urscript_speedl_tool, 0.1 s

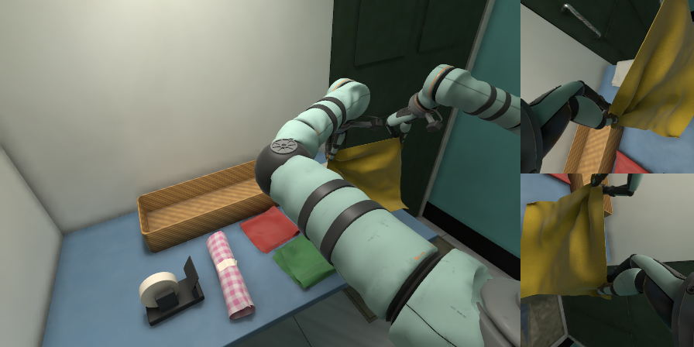R 365 386 698, 31 92 22, -77 11 63, 0, tips 13 35 106, 18 41 105, 4 40 106. L 166 400 661, -15 98 -11, -6 -12 -99, 0, tips 12 -32 105, 17 -41 105, 3 -39 106. Base. Camera 1370, -5 56 83, 100 8 0

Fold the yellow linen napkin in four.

speedl(in_tool([0.026, 0.030, -0.006, 0.00, 0.00, 0.00]), a=5) # right
rq_move(255) # right
set_thumb([0.000, 0.000, 0.000]) # right
set_index([0.000, 0.000, 0.000]) # right
set_middle([0.000, 0.000, 0.000]) # right
speedl(in_tool([-0.039, 0.004, 0.011, 0.00, 0.00, 0.00]), a=5) # left
rq_move(255) # left
set_thumb([0.000, 0.000, 0.000]) # left
set_index([0.000, 0.000, 0.000]) # left
set_middle([0.000, 0.000, 0.000]) # left
set_base([0.000, 0.000, 0.00])
